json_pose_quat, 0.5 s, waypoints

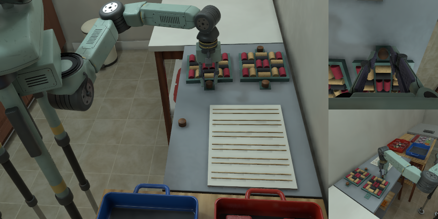R 704 69 39, 0 0 -100, -94 33 0, 34. Base. Camera 372 -874 795, 12 74 -66, 96 -25 -11
{"arm": {"position": [0.704, 0.069, 0.039], "rotation": [0.002, -0.577, 0.817, 0.001], "gripper": 0.034}, "base": [0.000, 0.000, 0.000]}

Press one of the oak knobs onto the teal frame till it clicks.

{"arm": {"position": [0.704, 0.069, 0.052], "rotation": [0.003, -0.577, 0.817, 0.000], "gripper": 0.000}}
